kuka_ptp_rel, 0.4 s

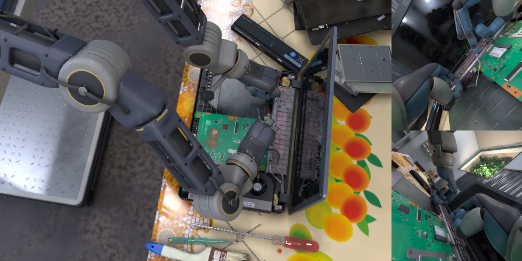R joints 5 92 -37 46 -58 -93 52, 863 -143 53, 28 60 -75, 32 68 66, 0, tips 17 37 67, 14 40 104, 5 36 62, -8 34 56. L joints -21 68 -5 83 23 -23 -9, 862 -58 26, 26 -2 -96, -96 8 -27, 0, tips 14 -33 90, 16 -43 91, 5 -37 57, -9 -35 51. Torso joints 551. Camera 790 -483 936, -8 33 -94, 99 16 -2

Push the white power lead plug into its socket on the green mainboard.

L: PTP_REL {A1 -4.86, A2 0.92, A3 -6.32, A4 -5.41, A5 8.05, A6 11.91, A7 -1.72}
L: SET_index({index_x -0.1, index_y -0.9, index_z 0.5})
L: SET_middle({middle_x 0.1, middle_y 0.1, middle_z 1.4})
L: SET_ring({ring_x 0.0, ring_y 1.0, ring_z 1.2})
